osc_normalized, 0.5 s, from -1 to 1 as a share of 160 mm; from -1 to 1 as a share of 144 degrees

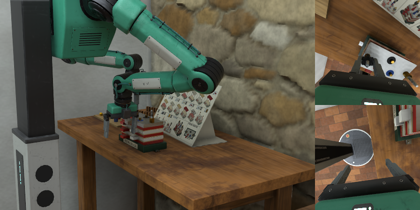R 198 -65 946, -1 19 -98, 100 0 -1, 110. L 397 192 977, 0 0 -100, 28 -96 -1, 35. Base. Camera -639 -1700 1457, 51 83 -21, 85 -53 0

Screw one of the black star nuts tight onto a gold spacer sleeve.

[0.000, 0.000, 0.000, 0.000, 0.000, 0.000, -1.00, 0.001, 0.002, -0.007, -0.001, 0.002, -0.390, 1.00, 0.000, 0.000, 0.000]
